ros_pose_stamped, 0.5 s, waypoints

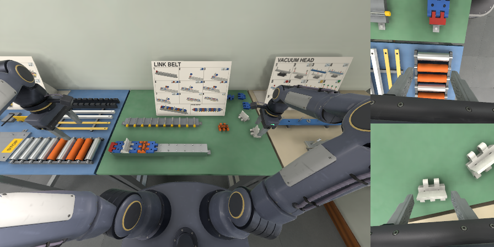R 422 -388 50, 0 0 -100, 98 -17 0, 67. L 320 438 191, 0 0 -100, -100 4 0, 67. Base. Head 0 53. Camera 46 0 590, 60 0 -80, 0 -100 0
right_pose: {position: {x: 0.4217, y: -0.3885, z: 0.0504}, orientation: {x: 0.766, y: 0.642, z: -0.001, w: 0.001}}
right_gripper: {position: 0.0666}
left_pose: {position: {x: 0.3199, y: 0.4379, z: 0.1910}, orientation: {x: 0.691, y: -0.723, z: -0.002, w: 0.001}}
left_gripper: {position: 0.0666}
base: {forward: 0.0000, left: 0.0000, turn_left: 0.000}
head: {pan: 0.000, tilt: 0.925}

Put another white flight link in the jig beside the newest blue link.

right_pose: {position: {x: 0.4219, y: -0.3870, z: 0.0160}, orientation: {x: 0.766, y: 0.642, z: -0.001, w: 0.001}}
left_pose: {position: {x: 0.3198, y: 0.4377, z: 0.1910}, orientation: {x: 0.692, y: -0.722, z: -0.002, w: 0.001}}
base: {forward: 0.0001, left: 0.0000, turn_left: 0.000}
head: {pan: 0.003, tilt: 0.923}
